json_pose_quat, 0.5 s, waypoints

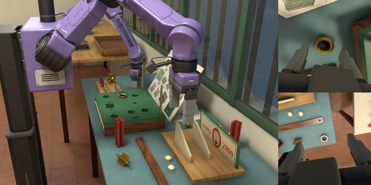R 415 -569 301, 0 0 -100, 0 -100 0, 94. L 483 250 49, 0 0 -100, -48 -88 0, 67. Base. Camera 129 -1231 653, 22 90 -38, 97 -24 0
{"right": {"position": [0.415, -0.569, 0.301], "rotation": [0.000, 1.000, 0.000, 0.000], "gripper": 0.094}, "left": {"position": [0.483, 0.250, 0.049], "rotation": [0.000, -0.969, 0.247, -0.001], "gripper": 0.067}, "base": [0.000, 0.000, 0.000]}

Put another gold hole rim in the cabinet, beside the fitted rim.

{"left": {"position": [0.483, 0.250, 0.024]}, "base": [0.000, 0.000, -0.001]}
